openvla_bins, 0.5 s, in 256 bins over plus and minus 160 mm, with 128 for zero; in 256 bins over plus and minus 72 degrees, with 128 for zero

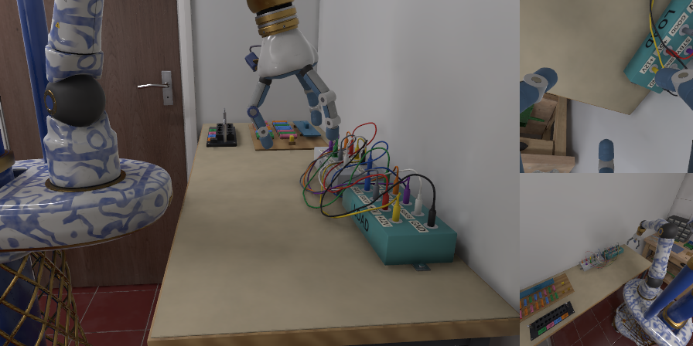R 69 -68 643, 27 91 31, 96 -28 -1, 103, tips 0 -60 146, 51 30 146, -52 30 146. Base. Camera 1215, 0 -95 -31

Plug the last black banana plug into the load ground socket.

128 134 130 128 128 129 185 128 128 128 128 128 128 128 128 128 128 128 128
